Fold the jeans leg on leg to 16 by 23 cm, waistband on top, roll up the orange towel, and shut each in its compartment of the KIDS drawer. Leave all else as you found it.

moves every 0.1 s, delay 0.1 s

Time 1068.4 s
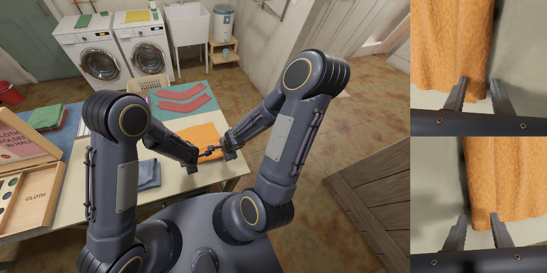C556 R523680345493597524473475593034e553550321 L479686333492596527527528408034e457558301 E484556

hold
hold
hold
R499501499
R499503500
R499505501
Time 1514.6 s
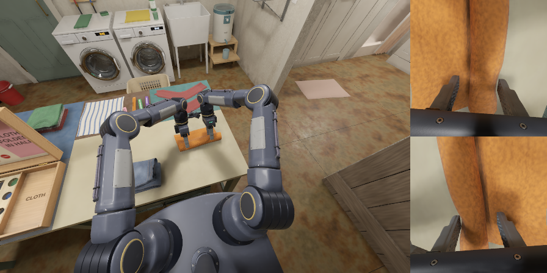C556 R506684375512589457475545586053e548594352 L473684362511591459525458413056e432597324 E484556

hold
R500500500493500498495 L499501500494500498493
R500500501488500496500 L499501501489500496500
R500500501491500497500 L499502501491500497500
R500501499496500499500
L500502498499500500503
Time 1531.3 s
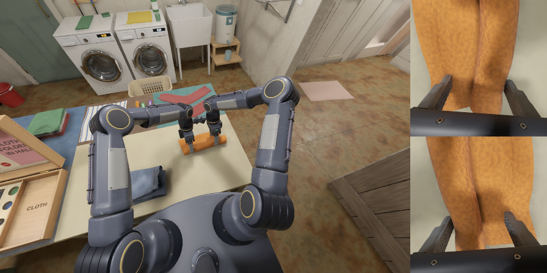C556 R512685370507597475473526593075e558582346 L478684359507597475527474407076e431587321 E484556

hold
hold
R499499500494500498490 L499500500495501499490
R499498502490500497490 L499499501491501497490
R499499502492500498490 L499500501492500497490
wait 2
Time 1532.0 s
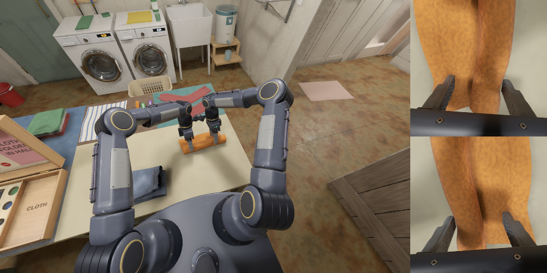C556 R511684371510594466474535590065e556586348 L478684359510594467526465410066e432591322 E484556

R500500498499500499504 L499501498500501500503
hold
hold
hold
hold
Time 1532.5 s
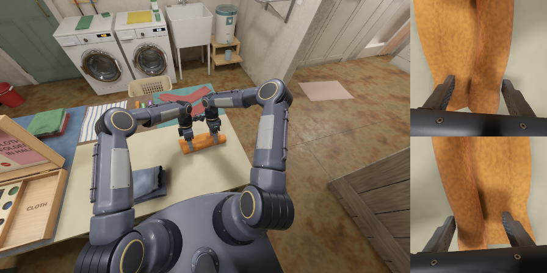C556 R511684371510593466474536590068e555586348 L478684359509594467525465410069e432592323 E484556

R499501499
R499501499499500500490 L499502499498500500490
R498501501495500499490 L499501501494499498490
R498500503491501498490 L498500502490499497490
R498500502492500498496 L498500501492499498500
R499500500497500500504 L499501500497500499504
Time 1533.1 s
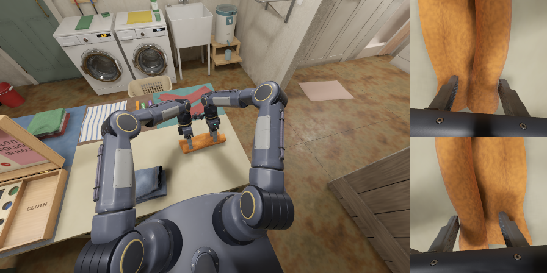C556 R511683372512590458475543587058e553589350 L478683360512590458525456414058e433596324 E484556

R500501499499500500500
R500502499
hold
hold
hold
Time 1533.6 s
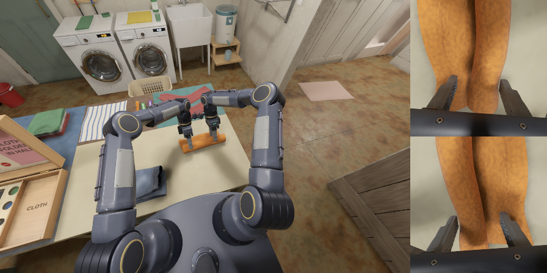C556 R511683372512590457475545586061e552591350 L478683360513590457525456414062e433598324 E484556

hold
R499501501494500498490 L498502501494500499491
R499500503490500497490 L497501503490500498500
R499501503492500497490 L497502503492500498500
hold
hold
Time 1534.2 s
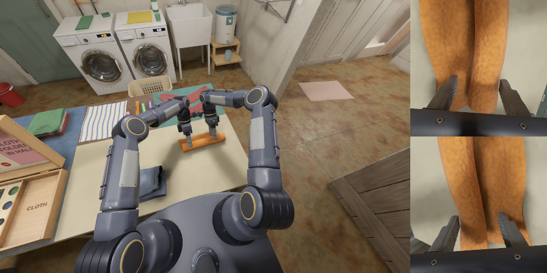C556 R511683374515585449477553581051e548595352 L477683362515585449524447419055e436604326 E484556

R500501498500500500504 L500502497500500500503
hold
hold
hold
L499503498
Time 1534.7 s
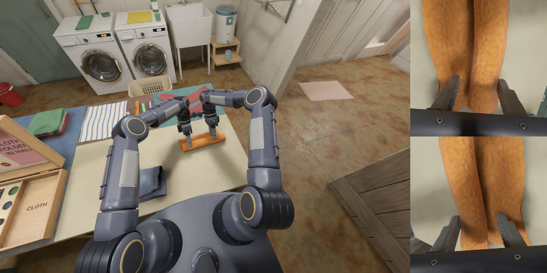C556 R511683373515585449477553581054e548595352 L477683362515585449524447419055e436604326 E484556

hold
R500502499499500500490 L499503498499500500492
R500501501493500498490 L499503500494500499500
R499501502488500497490 L498502501490500498500
R499502501491500498500 L499501500493501498500
R500503499497500499496 L499502498497501499503
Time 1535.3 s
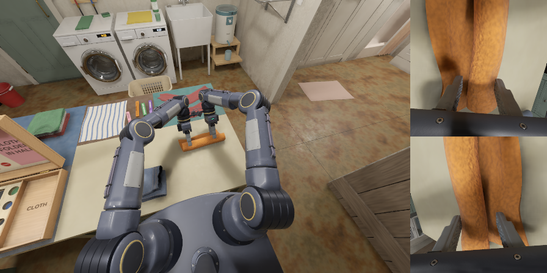C556 R510683374517578440478562575044e544600353 L477683362517580442523440423046e440610327 E484556

R500501498500500500504
R500502498500500500500
R500502499
hold
hold
R499498498502500500500
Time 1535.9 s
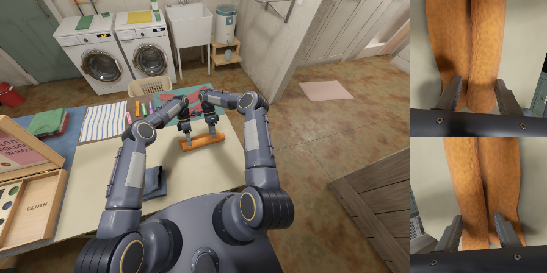C556 R510682374517577439478563574047e543602354 L477682362517579441522439424048e441611327 E484556

R497494498504500501500
R496490499505500501500
R496488499504500501500
R496488499504500501500
R496490499504500501500
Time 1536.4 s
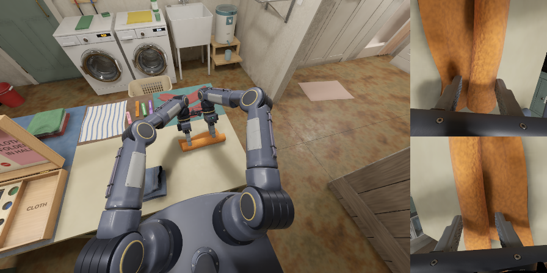C556 R509679374516581444478558578047e545597353 L477682362517579441522439424048e441611327 E484556

R497493499503500501500
hold
hold
hold
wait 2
R500499499507500502540
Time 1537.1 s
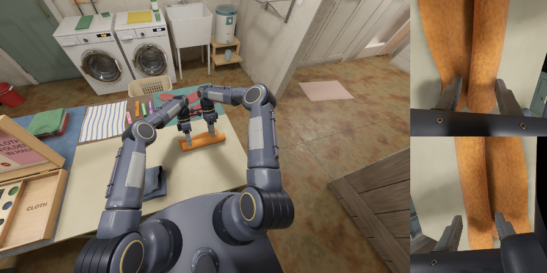C556 R508676374515583447477555580047e546593352 L477682362517579441522439424048e441611327 E484556

R501498499514500504540
R501497498517500505540e522474488
R500497498518500505540
R499497499517500505539
R500496499517500504500
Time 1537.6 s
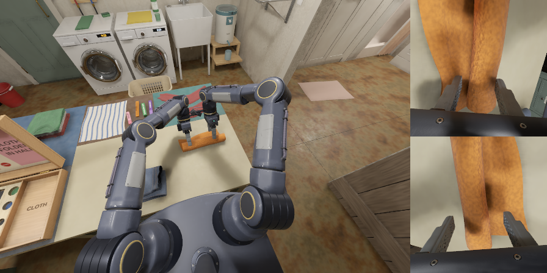C556 R508676374509594468474534590079e554582347 L477683362517579441522439424048e441611327 E484556

R500496499516500505500
R500496498515500505500
R500497499510500503500
hold
hold
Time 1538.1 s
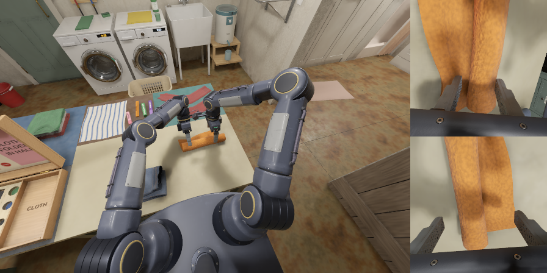C556 R509674374502600494472506596103e560571339 L477682362517579441522439424048e441612327 E484556

hold
R499502499500500500488
R499505499
R499508499501500500500
R499510499
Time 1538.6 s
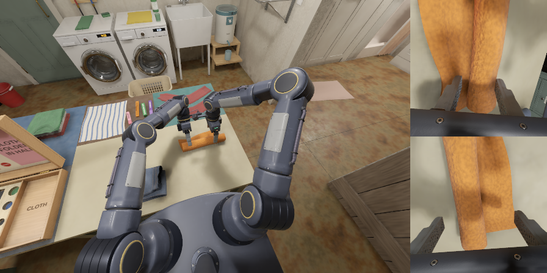C556 R509676374502600495472506596103e560572339 L477683362517579441522439424048e441612327 E484556

R499511500501500500500
R500512500502500501500
R500512500
R500511500
R499511500501500500500
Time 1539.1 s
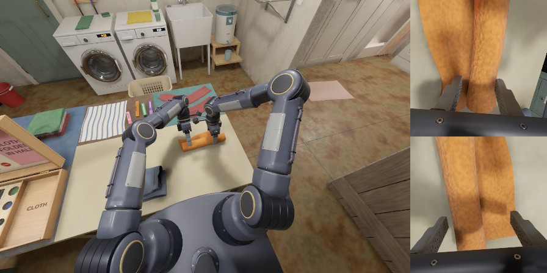C556 R508682374501600497472503596091e559574341 L477683362517579441522439424048e441611327 E484556

R499511499
R499509499501500500500
R500506499
R500503499
hold
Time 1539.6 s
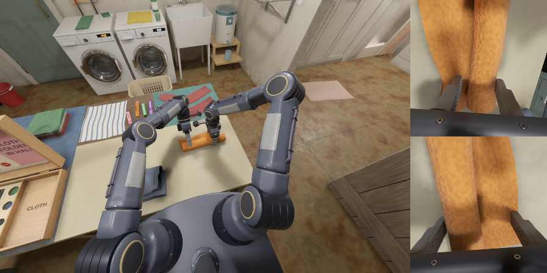C556 R508687374501600498472502596091e557577343 L477683362517579441522439424048e441611327 E484556

hold
R500500501498500499493
R499499502496500499500
R499499501496500499500
R500500500498500499490
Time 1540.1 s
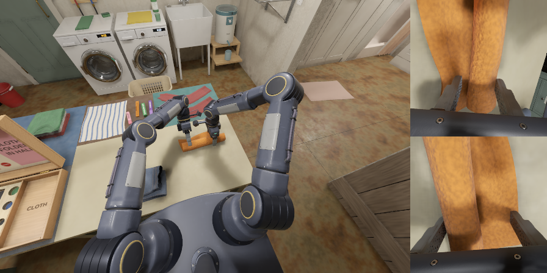C556 R508687375501600496472504596090e557578344 L477683362517579441522439424048e441612327 E484556

R500501499499500500490
R500501498500500500504
hold
hold
hold
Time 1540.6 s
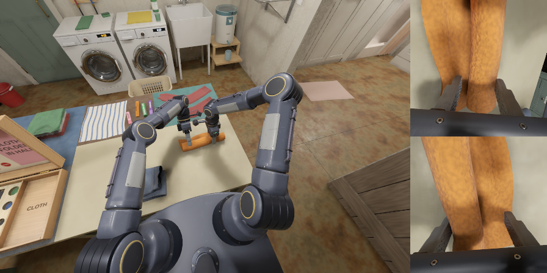C556 R508687375501600495472505596075e557578344 L477683362517579441522439424048e441612327 E484556

hold
hold
hold
L500499499502500501500
L500495499504499502500
L499491499505499501500
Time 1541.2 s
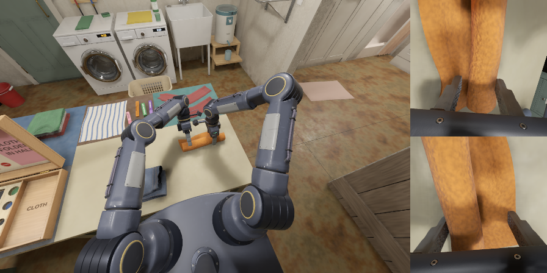C556 R508687375502600495472505596084e557578344 L477682362516580442522440423049e441611327 E484556

L499488499505500501500
L499488499505500501500
L500489499504500501500
L499493499503500501500
L500497499
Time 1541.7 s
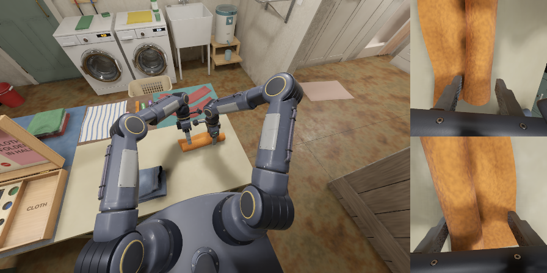C556 R508687375502600495472505596084e557578344 L477677362515585449524447419049e436601325 E484556

L500499499500500500500
hold
hold
L500498499507500502540
L500497499513500504540
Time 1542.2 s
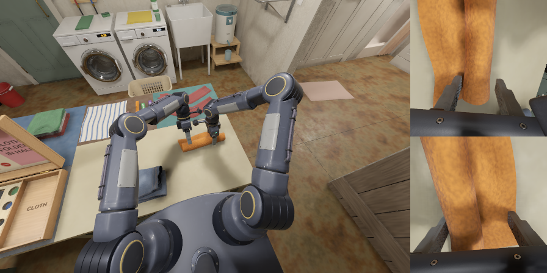C556 R508687375502600495472505596084e557578344 L477677362514586450524448418049e436600325 E484556

L499496498516500504540
L499496498516500504540
L499496499516500504534
L500496499516500504500
L500496499516500504500
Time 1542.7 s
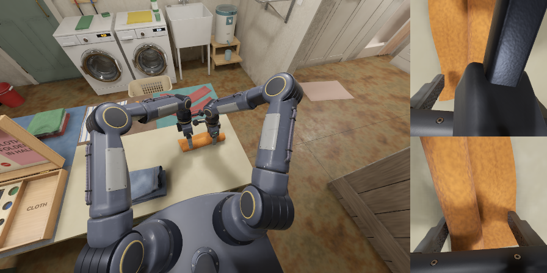C556 R508687375502600495472505596084e557578344 L477675362507597477527476407104e432584319 E484556

L500496499515500504500e499479489
L500497499509500503500
hold
hold
hold
L500502499501500500479
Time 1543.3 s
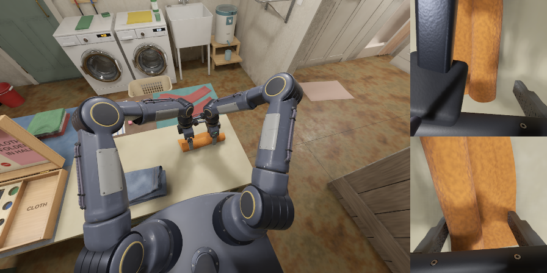C556 R508687375502600495472505596084e557578344 L477674362502600494528494404104e432575315 E484556

L499505499
L499509499
L500511499501500500500
L500512499
L500512499502500501500
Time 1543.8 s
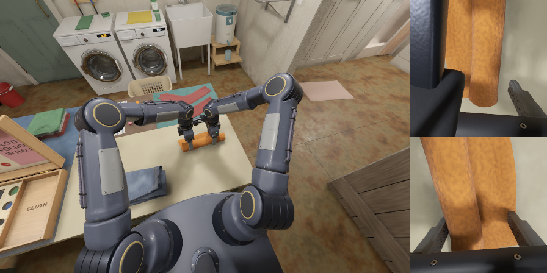C556 R508687375502600495472505596084e557578344 L477678362502600495528495404083e432576316 E484556

L499512499
L500511499
L499512499501501500500
L499512499
L500510499501500500500
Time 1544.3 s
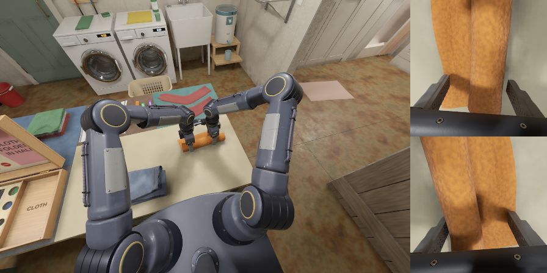C556 R508687375502600495472505596084e557578344 L477684362501600497528497404083e433579317 E484556

L500506499
L500503499
hold
hold
L499500500498500499493
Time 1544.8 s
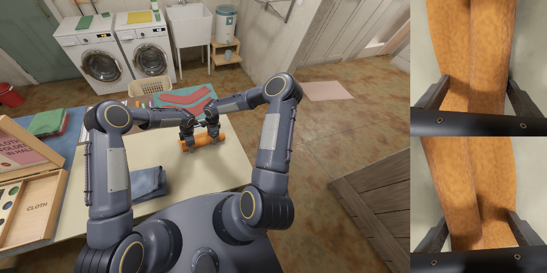C556 R508687375502600495472505596084e557578344 L477687362501600498528498404083e434580318 E484556

L499499501496500499500
L499499501496500499500
hold
hold
hold
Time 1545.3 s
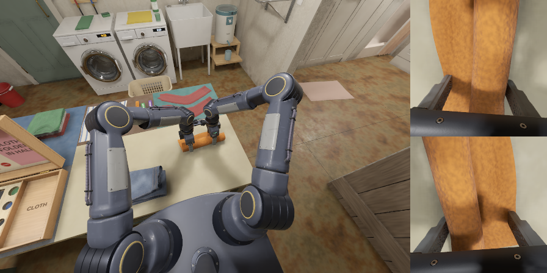C556 R508687375502600495472505596084e557578344 L477687363502600495528495404076e433582319 E484556

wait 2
R499498501493501498490e499512506 L499499501493500498490
R499496503488501497490 L498497502488500497490
R499498502491500498490 L498498502490500497490
L499500499
L500501497498500500503
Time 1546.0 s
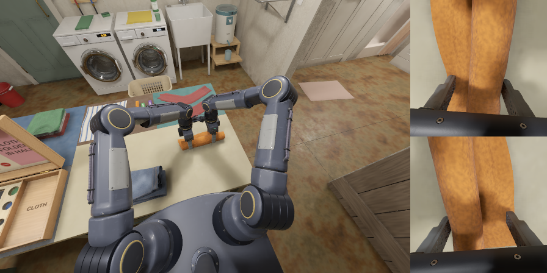C556 R508686376504599485473515595075e556582346 L476686364505599483527483405066e432587321 E484556

hold
L500501498
hold
hold
hold
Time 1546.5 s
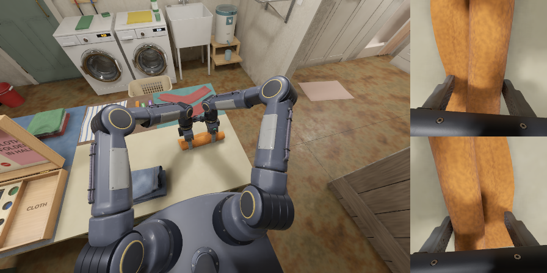C556 R508686376504599485473516595074e556582346 L476686364504598483527482405069e433587321 E484556

hold
R499499501492500497490 L499499500493500497490
R499497503487500495490 L499498502487500495490
R498498502489499497490 L499499502490500496490
hold
R500501497498500500490 L501501497499500500504
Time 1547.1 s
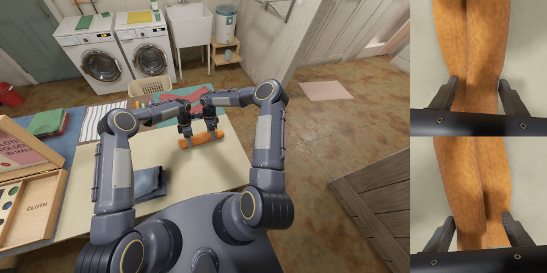C556 R507685378508596473473528592064e553587348 L476685365509596472526471408059e433593323 E484556

R500501497499500500503
hold
hold
L500501498499500499500
hold
